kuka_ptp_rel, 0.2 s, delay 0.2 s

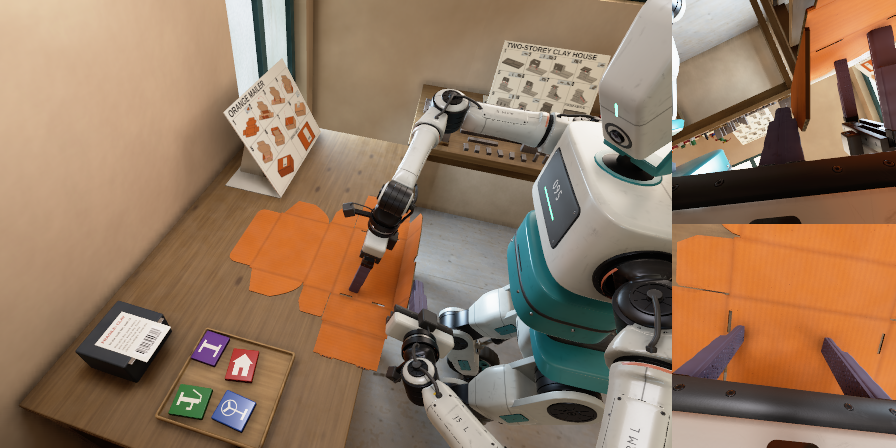R joints 92 5 -104 85 -97 75 -97, 481 31 817, 18 0 -98, -2 -100 0, 115. L joints 56 71 -93 118 -17 32 -130, 337 77 859, 7 -96 -27, 96 -1 27, 0. Torso joints 307. Base. Camera 433 607 1547, 15 -69 -71, -96 -26 6

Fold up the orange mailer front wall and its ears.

R: PTP_REL {A1 0.05, A2 0.02, A3 0.04, A4 0.04, A5 0.04, A6 0.04, A7 -0.01}
R: GRIP(115.1)
L: PTP_REL {A1 1.25, A2 -3.60, A3 -0.84, A4 -5.84, A5 1.33, A6 2.68, A7 1.83}
